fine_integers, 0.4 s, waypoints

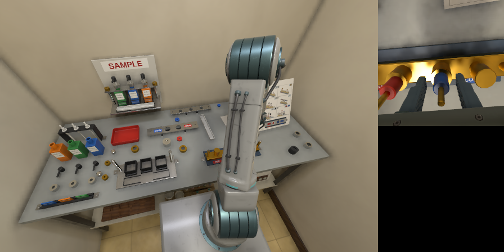R 373 -231 77, 0 0 -100, 0 -100 0, 44. Base. Head -12 49. Camera 0 134 736, 65 -13 -75, -20 -98 0
37256,-23107,7692,31400,65,14,4381,0,0,0,-2050,8504

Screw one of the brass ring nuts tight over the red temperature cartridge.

37246,-23112,9767,31404,57,7,4381,1,-1,4,-2057,8504
